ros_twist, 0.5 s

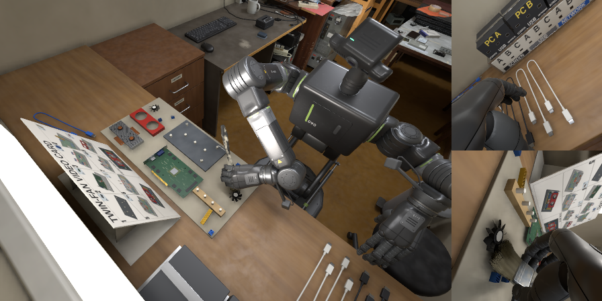R 483 -133 852, -29 -66 -69, 92 -40 0, 33, tips 15 23 124, 21 71 125, 4 70 125, -13 67 122, -28 68 109. L 421 281 957, 0 0 -100, -100 0 0, 96, tips 15 12 123, 21 -106 124, 4 -106 125, -13 -107 122, -28 -104 102. Base. Camera 829 60 1531, -48 -33 -81, -66 75 9

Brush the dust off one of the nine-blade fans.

right_twist: {linear: {x: 0.016, y: -0.010, z: 0.002}, angular: {x: 0.00, y: 0.00, z: 0.00}}
right_gripper: {position: 0.017}
right_thumb: {thumb_x: 0.000, thumb_y: -0.002, thumb_z: 0.002}
right_index: {index_x: 0.000, index_y: 0.000, index_z: 0.000}
right_middle: {middle_x: 0.000, middle_y: 0.000, middle_z: 0.000}
right_ring: {ring_x: 0.000, ring_y: 0.000, ring_z: 0.000}
right_little: {little_x: 0.000, little_y: 0.000, little_z: 0.000}
left_twist: {linear: {x: -0.001, y: 0.001, z: 0.000}, angular: {x: 0.00, y: 0.00, z: 0.00}}
left_gripper: {position: 0.096}
left_thumb: {thumb_x: 0.000, thumb_y: 0.000, thumb_z: 0.000}
left_index: {index_x: 0.000, index_y: 0.000, index_z: 0.000}
left_middle: {middle_x: 0.000, middle_y: 0.000, middle_z: 0.000}
left_ring: {ring_x: 0.000, ring_y: 0.000, ring_z: 0.000}
left_little: {little_x: 0.000, little_y: 0.000, little_z: 0.000}
cmd_vel: {linear: {x: 0.000, y: 0.000}, angular: {z: 0.000}}
